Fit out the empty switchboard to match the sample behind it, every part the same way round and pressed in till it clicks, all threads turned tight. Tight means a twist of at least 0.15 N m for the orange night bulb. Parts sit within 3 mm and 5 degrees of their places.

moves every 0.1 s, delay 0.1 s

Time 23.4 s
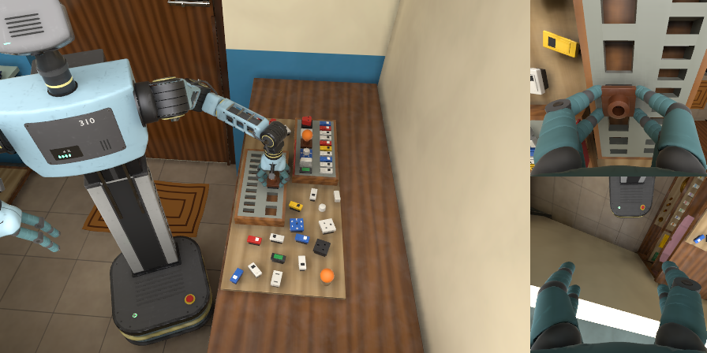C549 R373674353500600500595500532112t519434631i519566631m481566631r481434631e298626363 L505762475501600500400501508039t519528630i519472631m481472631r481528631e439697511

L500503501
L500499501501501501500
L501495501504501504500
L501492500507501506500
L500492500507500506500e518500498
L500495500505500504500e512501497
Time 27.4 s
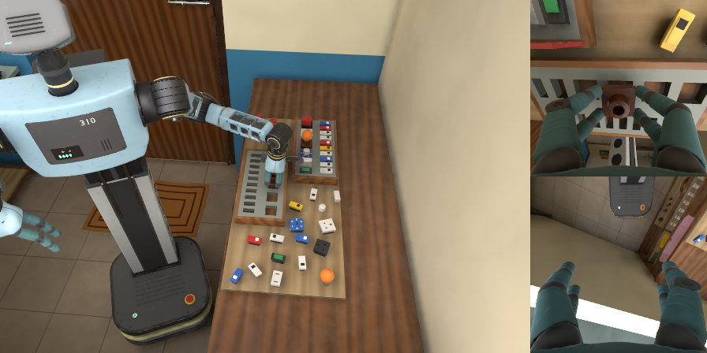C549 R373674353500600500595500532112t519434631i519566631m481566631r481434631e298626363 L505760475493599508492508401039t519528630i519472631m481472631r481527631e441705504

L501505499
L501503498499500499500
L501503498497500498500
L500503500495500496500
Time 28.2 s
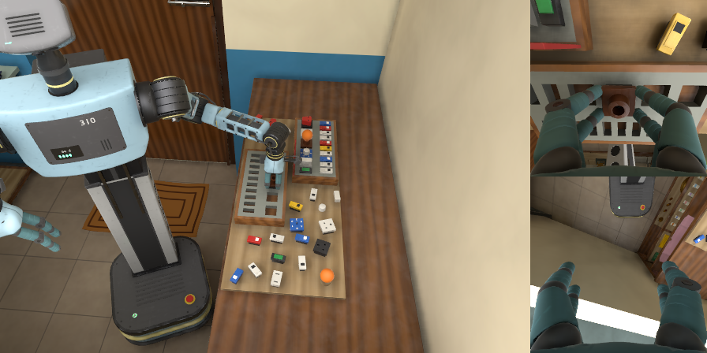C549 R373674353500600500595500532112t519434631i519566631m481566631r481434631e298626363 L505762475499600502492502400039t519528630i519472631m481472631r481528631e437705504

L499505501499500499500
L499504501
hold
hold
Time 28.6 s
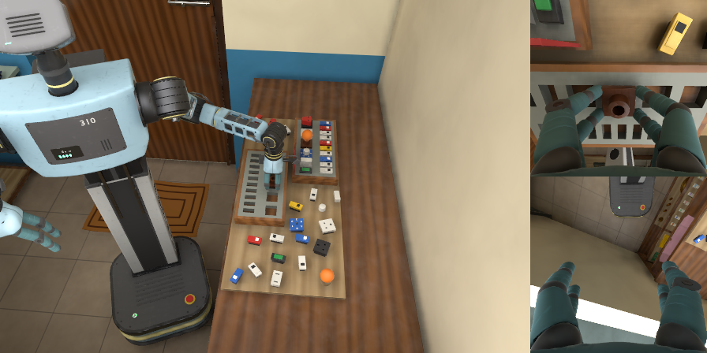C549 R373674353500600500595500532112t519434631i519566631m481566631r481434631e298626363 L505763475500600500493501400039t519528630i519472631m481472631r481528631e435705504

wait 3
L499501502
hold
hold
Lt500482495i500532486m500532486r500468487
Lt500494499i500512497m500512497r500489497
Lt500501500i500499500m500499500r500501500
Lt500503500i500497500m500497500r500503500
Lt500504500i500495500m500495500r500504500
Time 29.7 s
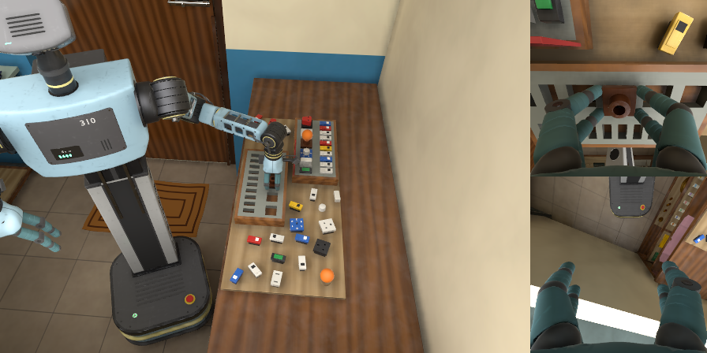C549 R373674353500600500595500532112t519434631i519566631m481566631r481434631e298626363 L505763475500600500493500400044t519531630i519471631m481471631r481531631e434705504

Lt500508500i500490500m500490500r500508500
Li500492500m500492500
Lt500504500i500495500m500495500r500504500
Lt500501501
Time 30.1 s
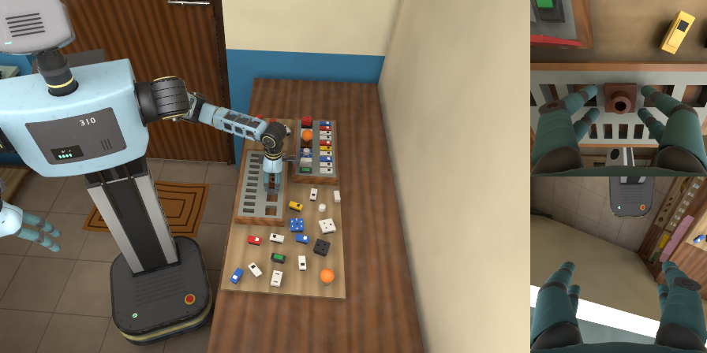C549 R373674353500600500595500532112t519434631i519566631m481566631r481434631e298626363 L505763475500600501493501400059t519538631i519463631m481463631r481537631e434705504

hold
L500500500
L501494500
L501488500499500500500t500494500i500506500m500506500r500494500
L501489500t500488500i500512500m500512500r500488500
Lt500488500i500512500m500512500r500488500
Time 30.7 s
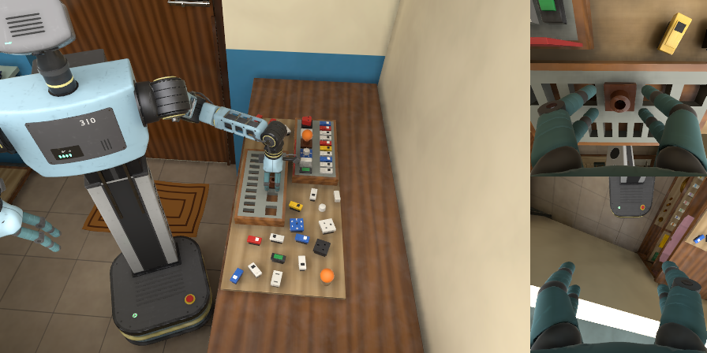C549 R373674353500600500595500532112t519434631i519566631m481566631r481434631e298626363 L505761475500600500493500400054t519535631i519465631m481465631r481535631e435704505

L500499500t500488500i500512500m500512500r500488500
Lt500496499i500505499m500505499r500495499
L500502500t500486495i500521493m500521493r500479493
L500504500t500497500i500503500m500503500r500496500
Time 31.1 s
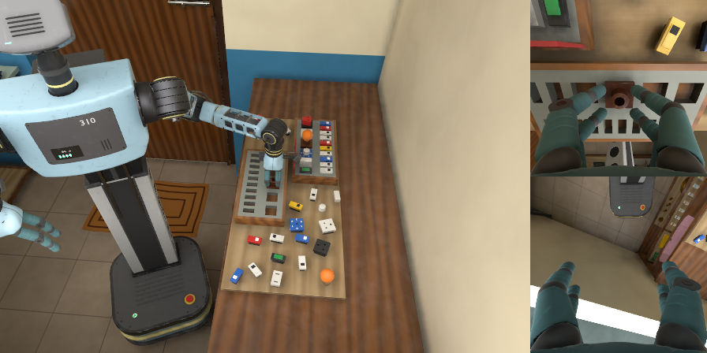C549 R373674353500600500595500532112t519434631i519566631m481566631r481434631e298626363 L505759475500600500493500400030t519523631i519477631m481477631r481523631e435704505

L500510500t500487496i500518494m500518494r500482494
L499515500t500503502i500495503m500495503r500505503
L499516500t500493498i500512497m500512497r500489497
L500514500t500506503i500492504m500492504r500509504
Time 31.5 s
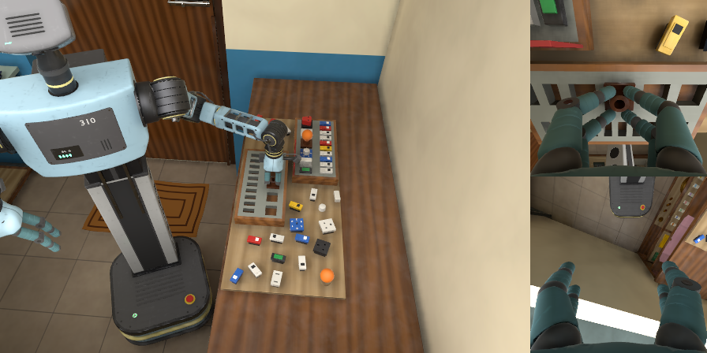C549 R373674353500600500595500532112t519434631i519566631m481566631r481434631e298626363 L505762475500600500493500400009t519513628i519488628m481489628r481511628e435705505

L500514501t500507503i500491503m500491503r500509503
Lt500509504i500487504m500487504r500513504
L500513501t500510504i500486504m500486504r500514504
Lt500511504i500485504m500484505r500516505
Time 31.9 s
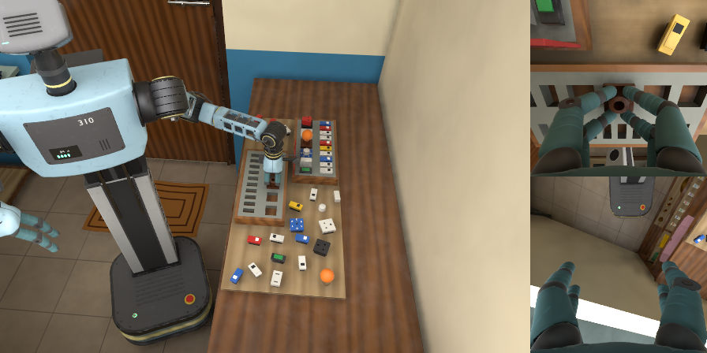C549 R372674353500600500595500532112t519434631i519566631m481566631r481434631e298626362 L505762475501600500493500400008t519513629i519488628m481489628r481511628e435705505

Lt500512504i500485504m500483505r500516505
Lt500514504i500484504m500482505r500517505
L500512500t500519504i500479504m500477504r500523504
L500501500t500521504i500478504m500475504r500525504
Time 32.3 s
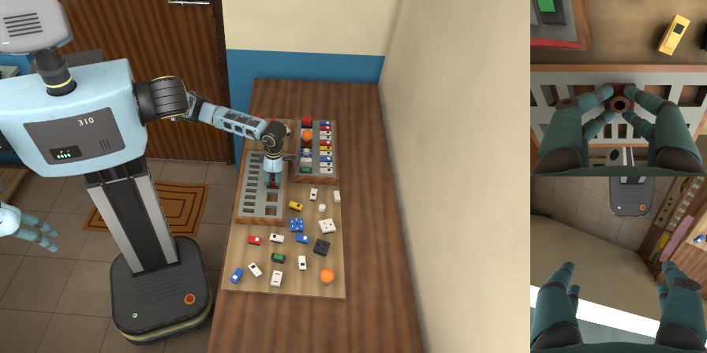C549 R372674353500600500595500532112t519434631i519566631m481566631r481434631e298626362 L505762475501600500493500400013t519514629i519485629m481487629r481513629e435705505

L501490499500501501500t500521503i500478503m500475503r500526503e502500501
L505483489500507501500t500523501i500487500m500480501r500526501
L509477475501514500500t500505499i500501498m500500499r500505499
L514482455501525500500t500494499i500507499m500508499r500493499
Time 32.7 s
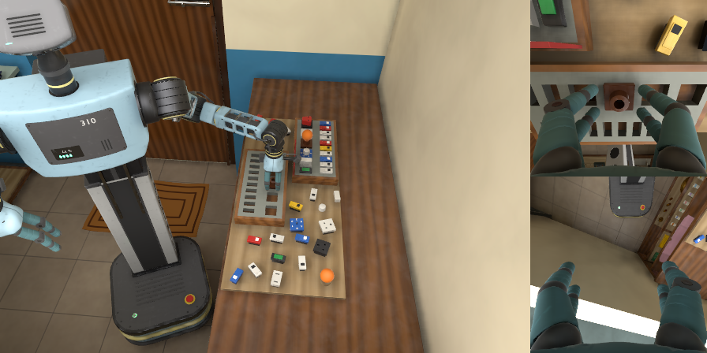C549 R374674353500600500595500532112t519434631i519566631m481566631r481434631e298626363 L506759473500600500489500401060t519539633i519463632m481461632r481541632e438704505

L518490437500534500500t500490499i500507499m500510499r500488499e552501488
L517497424500540500500t500493499r500491499e559503480
L513499418499543500500e560502474
L505500416499544500500e558500469
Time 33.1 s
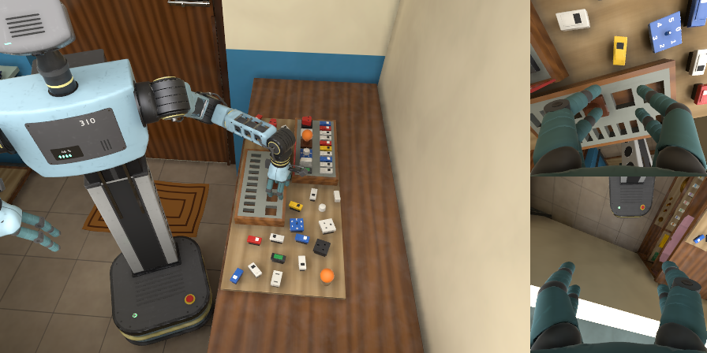C549 R373674353500600500595500532112t519434631i519566631m481566631r481434631e298626363 L512756454500600501455500411044t519530631i519470631m481470631r481531631e455705501

L497500415499545500500t500499500i500501500e555498465
L490500415499546500500e552497461
L485500416499547500500e550495456
L483500416499549500500e546494450
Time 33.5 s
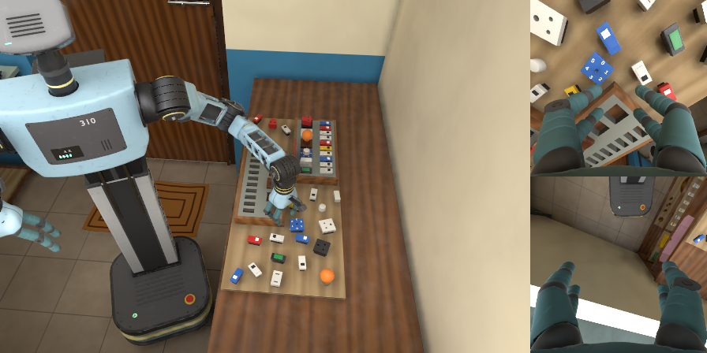C549 R373674353500600500595500532112t519434631i519566631m481566631r481434631e298626363 L512755430500600501422500437042t519529631i519471631m481470631r481530631e468705493

L483500417499550500500e542493443
L488500416498550501500e536494435
L494501419498548500500e526496431
L498509435498537500500
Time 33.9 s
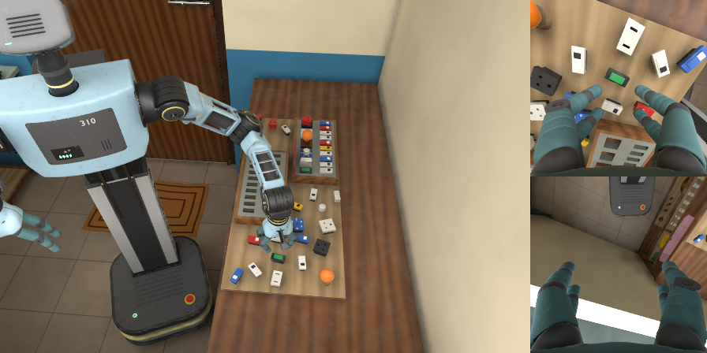C549 R373674353500600500595500532112t519434631i519566631m481566631r481434631e298626363 L508756404500600501401500486042t519529631i519471631m481470631r481530631e483703475

L499516456498525500500
L499516476498514500500
hold
hold
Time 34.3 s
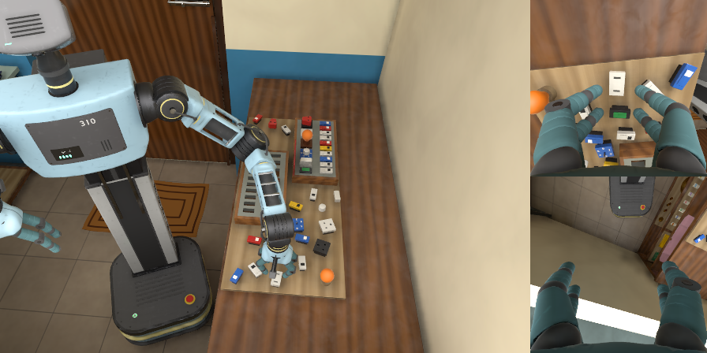C549 R374674353500600500595500532112t519434631i519566631m481566631r481434631e298626363 L508759387500600501402500519042t519529631i519471631m481470631r481530631e487703460

hold
hold
hold
L500518500
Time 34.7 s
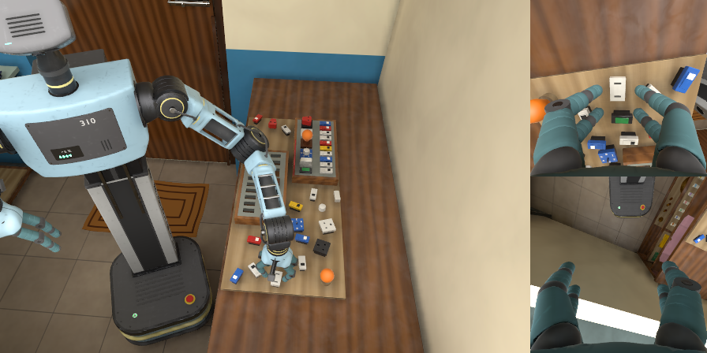C549 R373674353500600500595500532112t519434631i519566631m481566631r481434631e298626363 L508760386500600500402500522042t519529631i519471631m481470631r481530631e486703459

L500532499500501500500
L500535499
L500527499
L500516500
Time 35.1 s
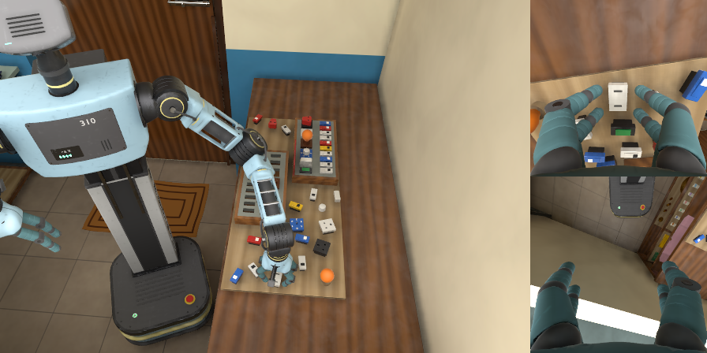C549 R373674353500600500595500532112t519434631i519566631m481566631r481434631e298626363 L508768385500600500402499522042t519529631i519471631m481470631r481530631e485705458

Lt500494500i500506500m500506500r500494500
Lt500488500i500512500m500512500r500488500
L500500501m500512500r500488500
Lt500491497i500514496m500514496r500487496
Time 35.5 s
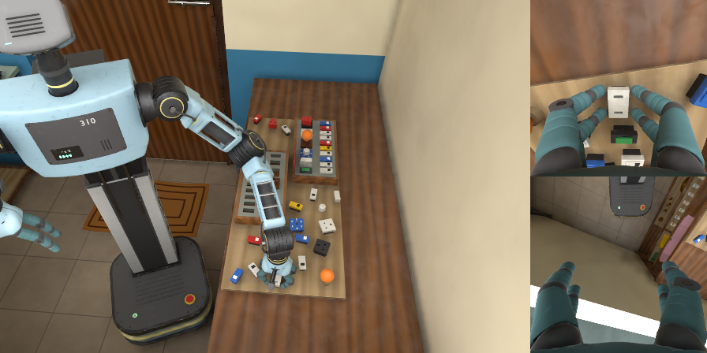C549 R373674353500600500595500532112t519434631i519566631m481566631r481434631e298626363 L508771385500600500403500522025t519520631i519479631m481479632r481521631e484705457

Lt500481491i500530486m500529486r500472487
Lt500471484i500543472m500542473r500459474
Lm500541473r500459474
Lt500471484i500544469m500543470r500458471
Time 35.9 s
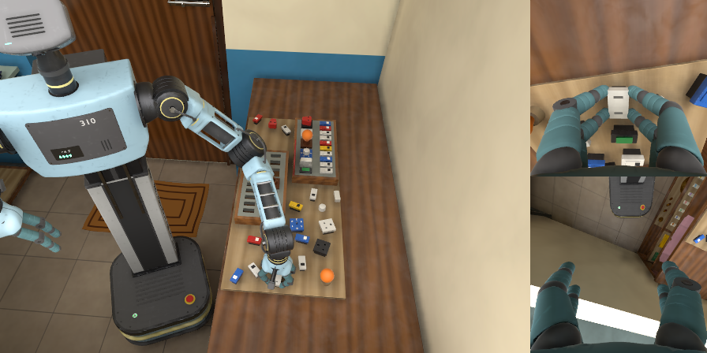C549 R373674353500600500595500532112t519434631i519566631m481566631r481434631e298626363 L508771385500600500403500522021t519518630i519481631m481481631r481518630e485705457

Lt500471484i500545468m500544469r500458470
L499498501r500457470
L499484502500499500500m500544468e502499504
L499467506500497500500e506494510
L500448518500493500500e510488522
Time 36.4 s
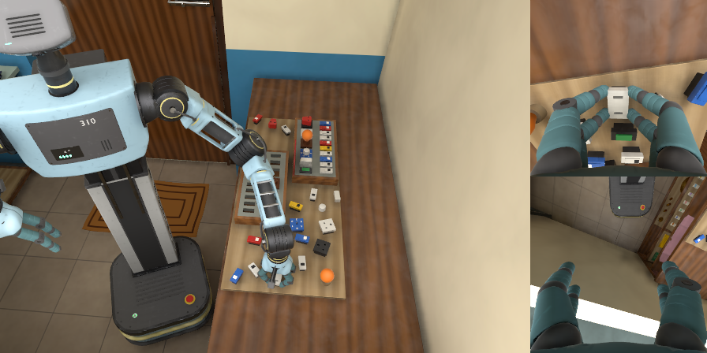C549 R373674353500600500595500532112t519434631i519566631m481566631r481434631e298626363 L508768385500600500402500522021t519518629i519481631m481481631r481518630e485705458

L501438532501487499500e511482534
L502442552501478499500e506482548
L506454567502471499500e496486558
L514472578503465499500e487489562
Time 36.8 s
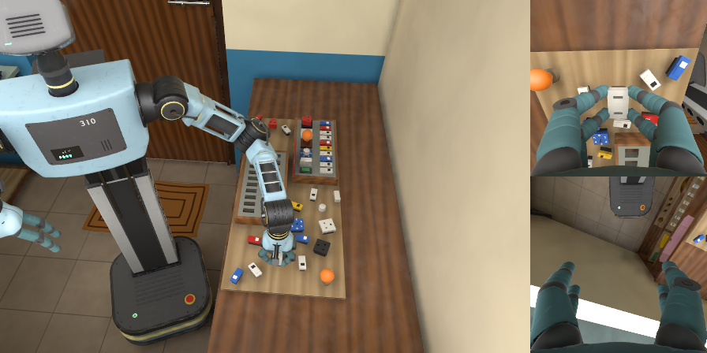C549 R373674353500600500595500532112t519434631i519566631m481566631r481434631e298626363 L508751396501600499400501506021t519518629i519481631m481481631r481518630e487701467

L523485583503461498500e481489560
L529494585504460498500
L532498586504461498500
L528499588504463498500
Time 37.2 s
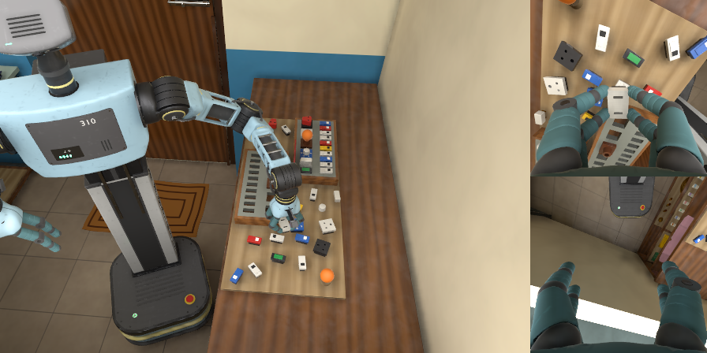C549 R373674353500600500595500532112t519434631i519566631m481566631r481434631e298626363 L516745424501600502408502462021t519518629i519481631m481481631r481518630e479698490

L523500590504464499500
L514500592504465499500e456502535
L504501593505466499500e452502532
L493501593505466499500e448501530
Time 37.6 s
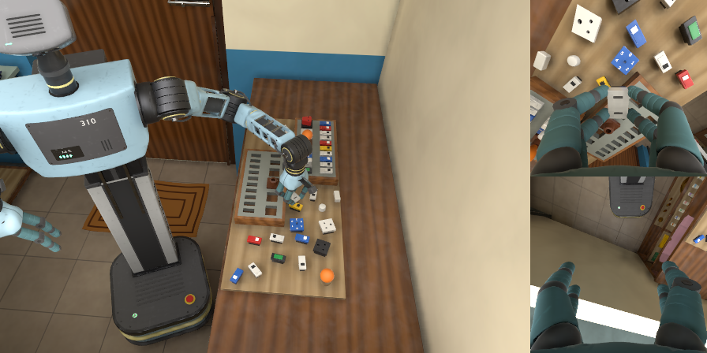C549 R373674353500600500595500532112t519434631i519566631m481566631r481434631e298626363 L521745448501600504425503434021t519518629i519481631m481481631r481518630e469698499

L484501593505465500500e445499528
L477501591504464500500e443497524
L472504589504463500500e443497519
L472515584504464501500e447504508
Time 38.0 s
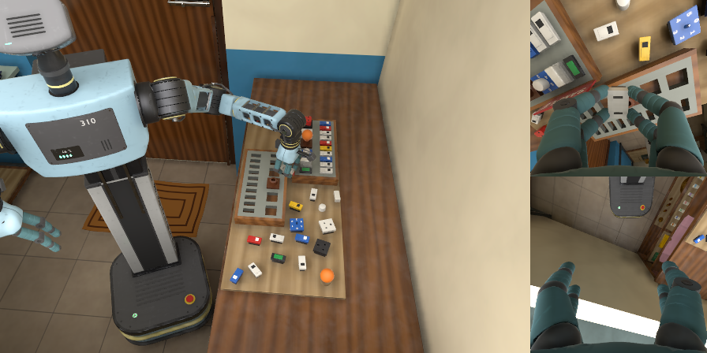C549 R373674353500600500595500532112t519434631i519566631m481566631r481434631e298626363 L515745480498600508459506409021t519518629i519481631m481481631r481518630e448698509

L475528576504466501500e456507500
L482537557503474501500t500471485i500545467e470509495
L488539536502483501500
L494530518
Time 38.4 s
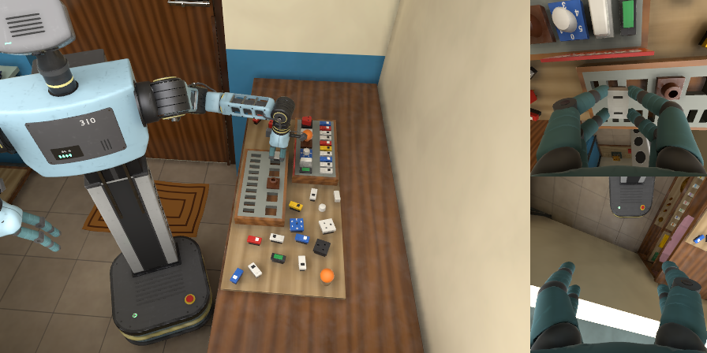C549 R373674353500600500595500532112t519434631i519566631m481566631r481434631e298626363 L509754499494599509489508401021t519518630i519481631m481481631r481518630e437701508

hold
L498508503
hold
hold
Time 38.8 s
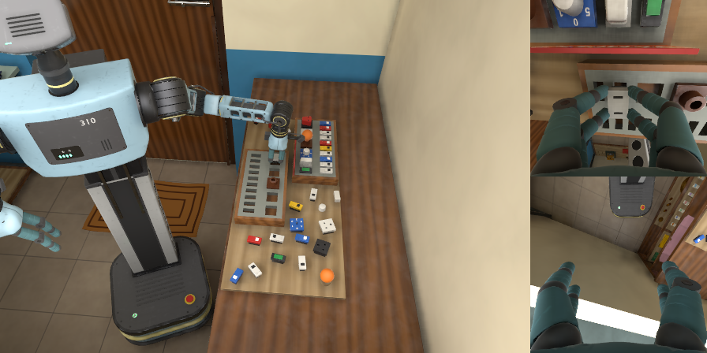C549 R373674353500600500595500532112t519434631i519566631m481566631r481434631e298626363 L508759501494599509492509401021t519518630i519481631m481481631r481518630e436701508

hold
L500504500501499499500
L500507500
L500509500
L500508500
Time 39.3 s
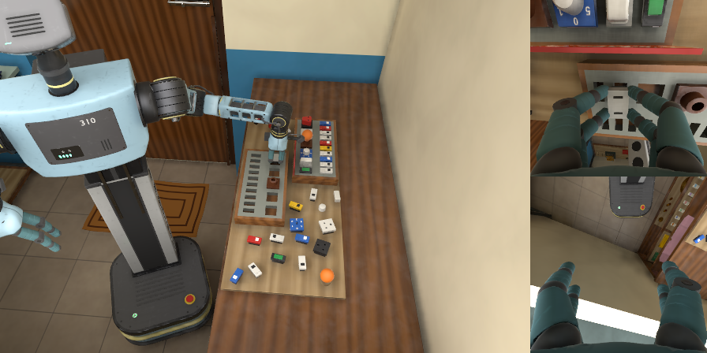C549 R373674353500600500595500532112t519434631i519566631m481566631r481434631e298626363 L508759501494599510492510401021t519518630i519481631m481481631r481518630e436702508

L501506498
L502504497
L501502498497500498500
L500502500495500496500
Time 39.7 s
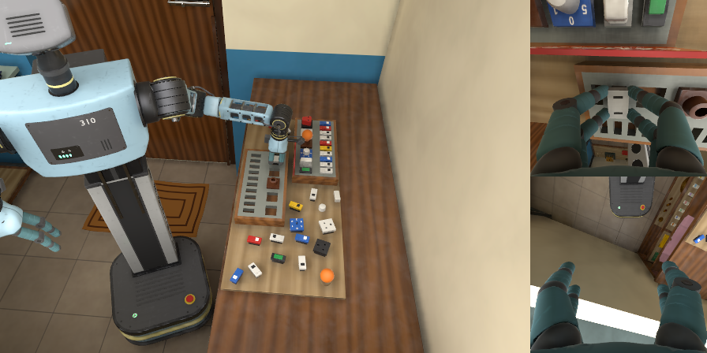C549 R373674353500600500595500532112t519434631i519566631m481566631r481434631e298626363 L508761501494599510493510401021t519518630i519481631m481481631r481518630e436702507

L499503502493500495500
L499503503492500495500
L499505502494500496500
L499506502
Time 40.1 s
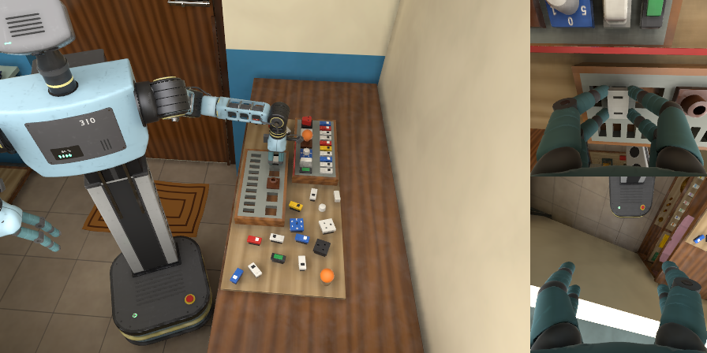C549 R373674353500600500595500532112t519434631i519566631m481566631r481434631e298626363 L508762501499600504493504400021t519518630i519481631m481481631r481518630e433702507

hold
hold
hold
hold
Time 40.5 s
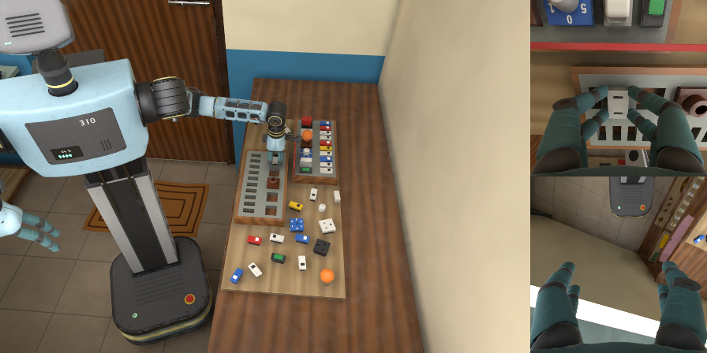C549 R373674353500600500595500532112t519434631i519566631m481566631r481434631e298626363 L508763501501600501493501400021t519518630i519481631m481481631r481518630e432702507

hold
Lt500485494i500527487m500526487r500476488
Lt499500500i500501500m500499500r500499500
Lt500502500i500498500m500498500r500502500
Lt500504500i500496500m500496500r500504500
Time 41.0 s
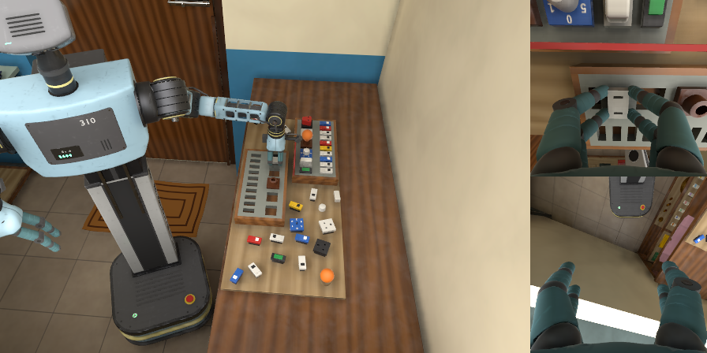C549 R373674353500600500595500532112t519434631i519566631m481566631r481434631e298626363 L508763501501600501493501400024t518519630i519479631m481479631r481519630e432702507

Lt501507500i500493500m500493500r500507500
Lt500509501i500492500m500492500r500508501
Lt500506501i500495500m500495500
hold
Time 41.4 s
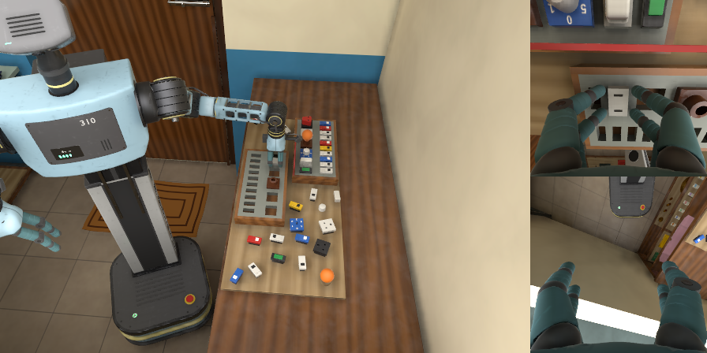C549 R373674353500600500595500532112t519434631i519566631m481566631r481434631e298626363 L508763501501600501493501400036t519526630i519474631m481474631r481525630e432702507

L499497501
L498489501499500501500e498499501
L497486502t500489500i500512500m500512500r500488500
hold
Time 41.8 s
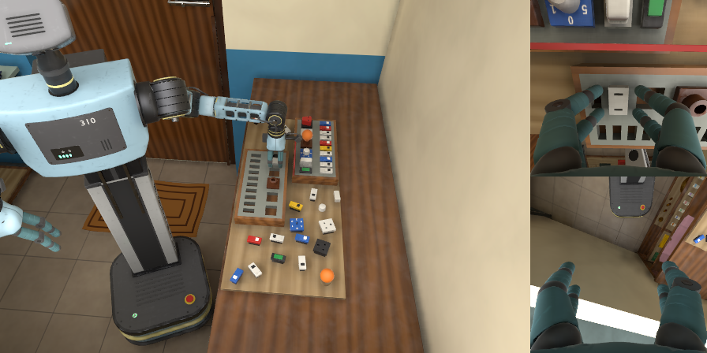C549 R373674353500600500595500532112t519434631i519566631m481566631r481434631e298626363 L508762501501600501493501400041t518529631i519471631m481471631r481528631e431702507

Lt500488500i500512500m500512500r500487500
Lt500496500i500503499m500503499r500497499
L500502500t500491497i500514495m500514495r500486495
Lt500496500i500505500m500505500r500495500
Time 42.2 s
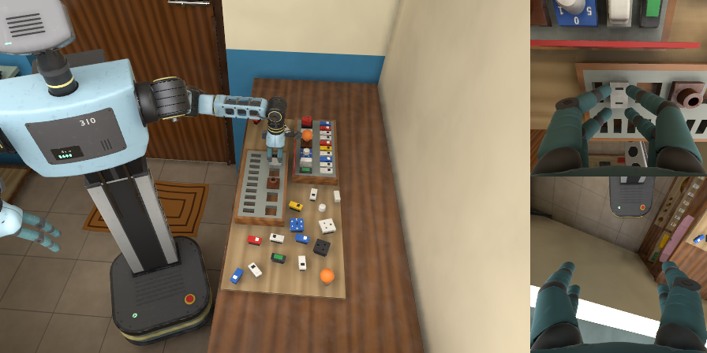C549 R373674353500600500595500532112t519434631i519566631m481566631r481434631e298626363 L507759502500600500493500400017t518516631i519483631m481483631r481516631e431702507

L500503500t500496501i500503501m500503501r500497501
Lt500501501i500499501m500499501r500501501
L499507500t500487494i500520491m500520491r500480490
L499513500t500499500i500501500m500501500r500499500
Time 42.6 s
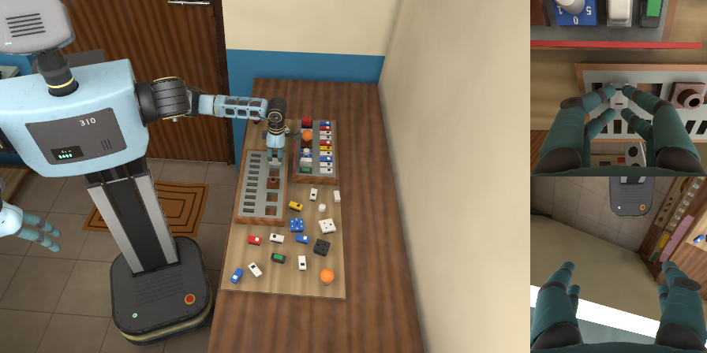C549 R373674353500600500595500532112t519434631i519566631m481566631r481434631e298626363 L507760502500600500493500400007t518512631i519489630m481489630r481511630e431702507

L499518500t500492497i500511495m500511495r500488495
L500517500t500504502i500494503m500495502r500505502
L500515501t500504502m500495502r500505502
Lt500505503m500495503
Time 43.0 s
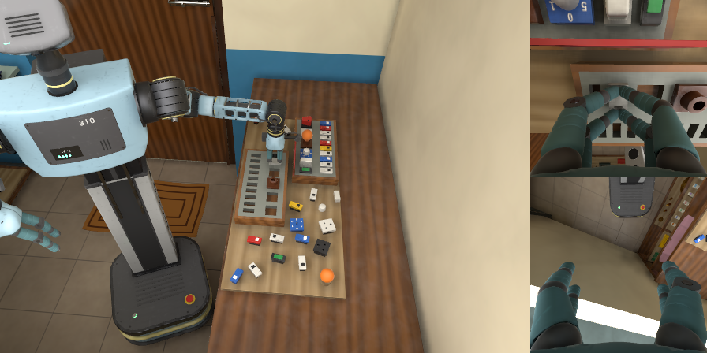C549 R373674353500600500595500532112t519434631i519566631m481566631r481434631e298626363 L507762501501600500493500400000t518507629i519494629m481493629r481506629e431702507

Lt500506503m500494503r500506503
Lt500507504i500493503m500493504r500507504
Lt500508504i500492503m500492504r500509504
Lm500491504r500510504
Lt500509505i500491504m500490505r500511505
L501508501t500515504i500485503m500483504r500517504
L501497501t500517504i500484503m500482504r500518504
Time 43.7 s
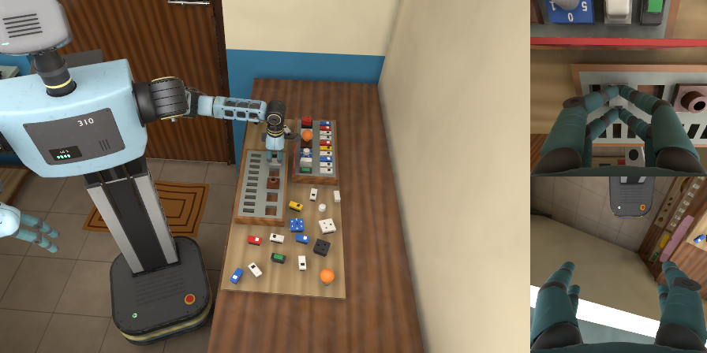C549 R372674353500600500595500532112t519434631i519566631m481566631r481434631e298626363 L507762501501600500493500400000t518507630i519492630m481493629r481507629e431702507

L501484497t500526503i500476502m500473503r500527503e500498502
L502471489t500528501i500481501m500477501r500528501e502497503
L504463473500502500500t500510499i500493499m500493499r500510499e509498502
L509466452500503500500t500497498i500501499m500502498r500498498e521503498
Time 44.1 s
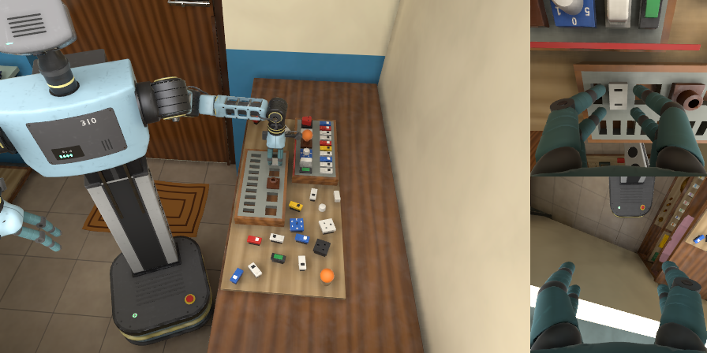C549 R374674353500600500595500532112t519434631i519566631m481566631r481434631e298626363 L508757500500600500493500400048t518534633i519470632m481468633r481533632e432702508

L516475434500504500500t500491499i500504499m500506499r500492499e534508491
L521486423500504500500
L521493417500504501500t500497500i500502500r500496500e551505487
L518497415499504500500r500498500e555499488
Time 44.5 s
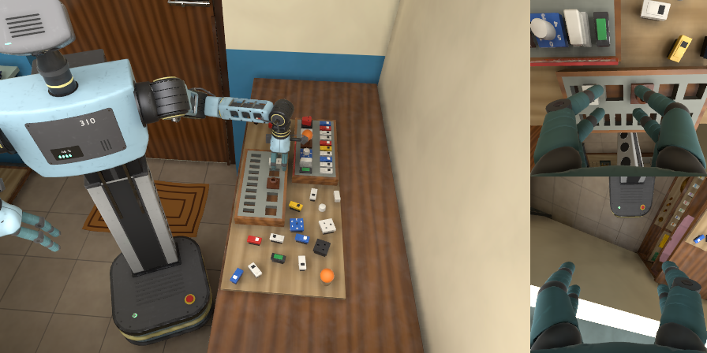C549 R373674353500600500595500532112t519434631i519566631m481566631r481434631e298626363 L512749483500600501490501401039t518528631i519473631m481473631r481528631e440704506

L512499414499504500500e555494487
L504500413499504500500e556490485
L496500413499504500500e553492479
L488501413499505500500e553489476
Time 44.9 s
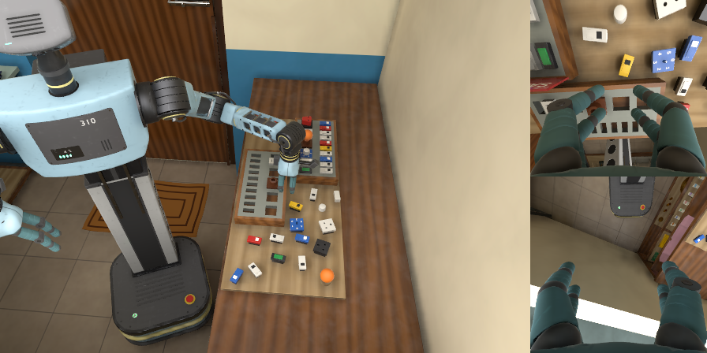C549 R373674353500600500595500532112t519434631i519566631m481566631r481434631e298626363 L518748453500600501485501401037t518527631i519474631m481473631r481526631e462702500

L482501414499505500500e549492469
L478502415499505500500
L478508418498504500500
L481518421498504500500
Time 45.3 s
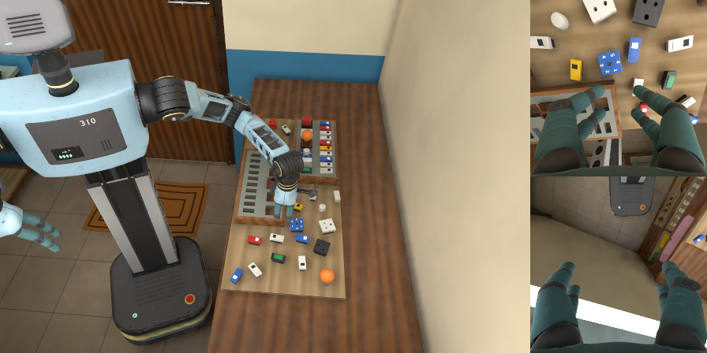C549 R373674353500600500595500532112t519434631i519566631m481566631r481434631e298626363 L514748428500600501480502402037t518526631i519474631m481474631r481526631e474700493

L486527434498504500500
L492533453e509510463
L496530474
L498521488
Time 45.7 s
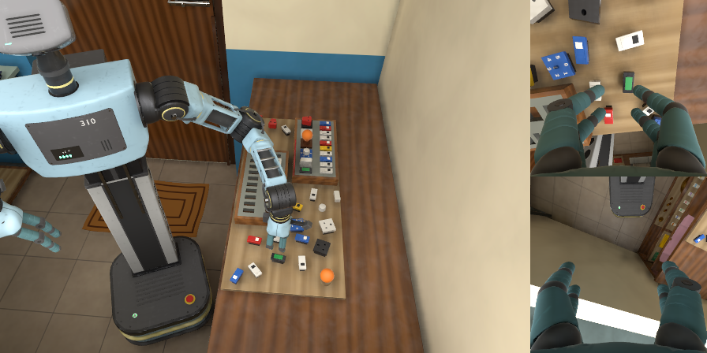C549 R373674353500600500595500532112t519434631i519566631m481566631r481434631e298626363 L509755407500600502476502403037t518526631i519474631m481474631r481526631e483702478

hold
hold
hold
hold
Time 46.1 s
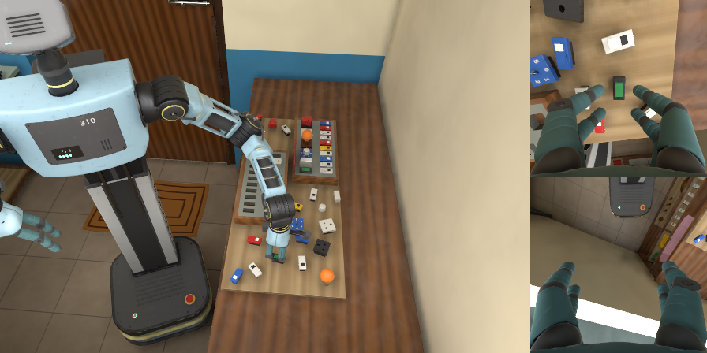C549 R373674353500600500595500532112t519434631i519566631m481566631r481434631e298626363 L509760403500600500476500403037t518526631i519474631m481474631r481526631e482703475

hold
L500517500
L500531500
L500534500
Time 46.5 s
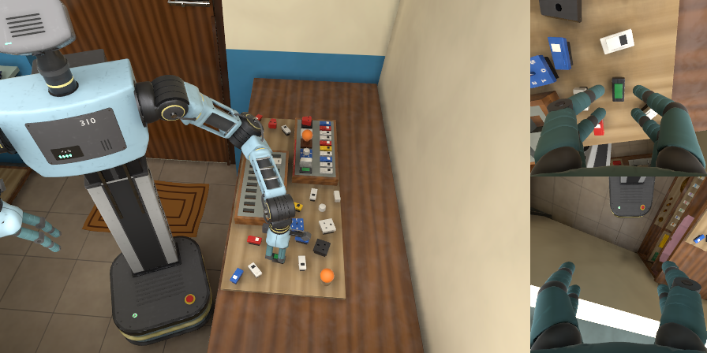C549 R373674353500600500595500532112t519434631i519566631m481566631r481434631e298626363 L509764403500600500476500403037t518526631i519474631m481474631r481526631e482704474

L500526500500500500500
L499516500
Lt500493500i500506500m500506500r500494500
L499503501t500495499i500505499m500505499r500495499
